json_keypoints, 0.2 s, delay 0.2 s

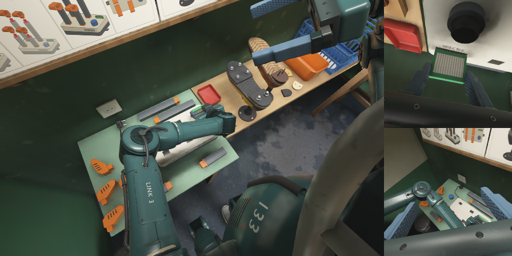R 359 -76 594, 47 72 -51, 83 -56 -4, 110. L 511 -71 116, 74 5 -67, -7 100 0, 59. Base. Camera 169 149 797, 37 -21 -90, -45 -89 2
{"right": {"points": [303.4, -162.1, 655.2, 305.7, -39.1, 596.0, 413.1, -112.2, 591.2]}, "left": {"points": [422.1, -77.5, 196.5, 508.0, -31.9, 115.9, 513.5, -110.4, 115.8]}, "base": [0.0, 0.0, 0.000]}

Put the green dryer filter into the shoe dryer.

{"right": {"points": [303.3, -162.1, 655.2, 305.7, -39.2, 595.9, 413.1, -112.3, 591.2]}, "left": {"points": [431.5, -75.2, 196.6, 513.6, -36.8, 111.2, 517.7, -103.1, 111.1]}, "base": [-0.1, -0.2, 0.000]}
